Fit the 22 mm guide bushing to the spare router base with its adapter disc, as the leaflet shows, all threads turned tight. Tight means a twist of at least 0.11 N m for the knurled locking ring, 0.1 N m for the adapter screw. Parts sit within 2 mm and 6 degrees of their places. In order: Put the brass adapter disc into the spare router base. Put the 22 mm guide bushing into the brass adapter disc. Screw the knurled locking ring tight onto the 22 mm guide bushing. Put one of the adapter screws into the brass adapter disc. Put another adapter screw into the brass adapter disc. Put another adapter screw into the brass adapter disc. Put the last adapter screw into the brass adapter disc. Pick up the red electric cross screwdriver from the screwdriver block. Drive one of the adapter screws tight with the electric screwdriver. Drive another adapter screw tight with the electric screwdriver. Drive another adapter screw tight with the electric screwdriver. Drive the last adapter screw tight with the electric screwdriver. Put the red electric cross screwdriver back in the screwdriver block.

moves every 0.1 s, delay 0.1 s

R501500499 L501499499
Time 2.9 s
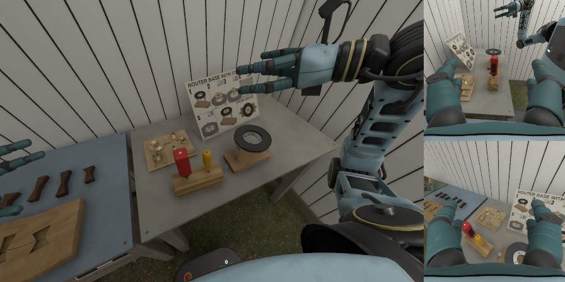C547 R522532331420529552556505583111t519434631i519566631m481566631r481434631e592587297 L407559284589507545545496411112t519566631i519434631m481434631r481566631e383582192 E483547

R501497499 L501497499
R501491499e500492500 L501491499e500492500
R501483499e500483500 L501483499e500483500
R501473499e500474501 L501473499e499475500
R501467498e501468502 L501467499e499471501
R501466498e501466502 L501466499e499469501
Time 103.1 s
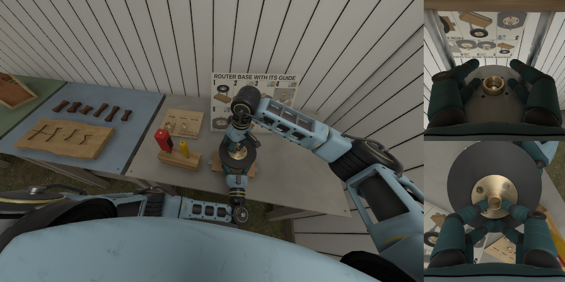C557 R520621323500600500424500435016t519485631i519517631m481506628r481494628e585577283 L523636318505490599400500505047t518532631i519469631m481469631r481532631e449616267 E510557

hold
hold
hold
hold
hold
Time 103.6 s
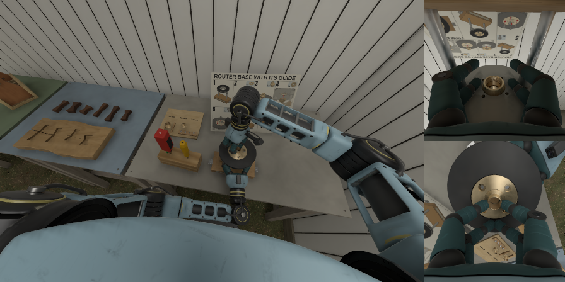C557 R520621323500600500432500427016t519485631i519517631m481506628r481494628e584576283 L523636318505490599400500505047t518532631i519469631m481469631r481532631e449616267 E510557

R501500498t500507498i500488496m500496498r500504498
Rt500501500i500498500m500499500r500501500
Rt500498500i500502500m500502500r500498500
Rt500496500i500504500m500504500r500496500
Rt500493500i500507500m500509501r500490501
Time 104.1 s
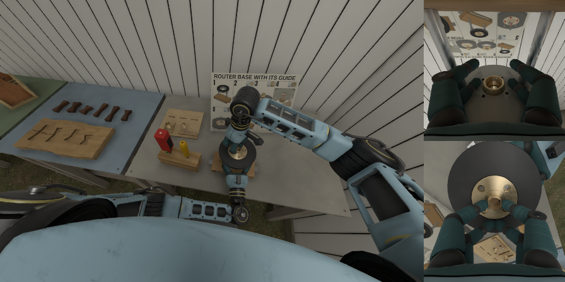C557 R520621323500600500432500427021t519482631i519519632m481508628r481492628e585576284 L523636318505490599400500505047t518532631i519469631m481469631r481532631e449616267 E510557

Rt500493500i500506499m500511502r500488502
Rt500497500i500503500m500511503r500489503
Rm500508502r500492502
R499499499500496500500i500499500m500505501r500495501 L499499499500502500500
R498498497500486500500m500503501 L499499500500508500500
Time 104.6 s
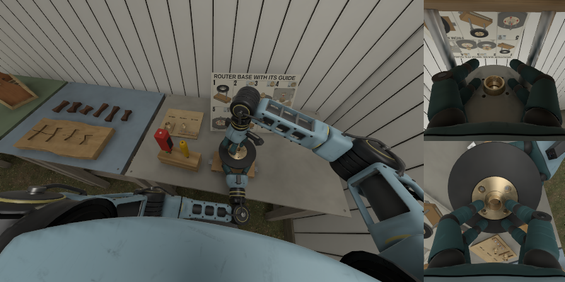C557 R520621323500600500433500426031t519477631i519524631m481521631r481479631e584576284 L523636319505490599400500505047t518532631i519469631m481469631r481532631e448616267 E510557

R497498495500472500500 L498499500500514500500e474497515
R496498492500455500500r500499501 L497500500500519500500
R495499490500441500500m500501500r500499500 L496500500500521500500
R497499489500433500500 L496500500500522500500
R499500488500429500500 L497500499500519500500
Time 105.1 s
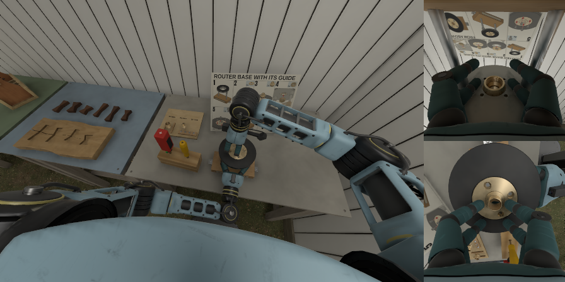C557 R519621320500600500484500401030t519477631i519524631m481523631r481477631e586574284 L523636319527490596404500527047t518531631i519469631m481469631r481532631e437614273 E510557

R501499488500428500500 L498500499500513500500
R504500488500428500500
R506499489500428500500
R508500490500428500500
R509500492500427500500
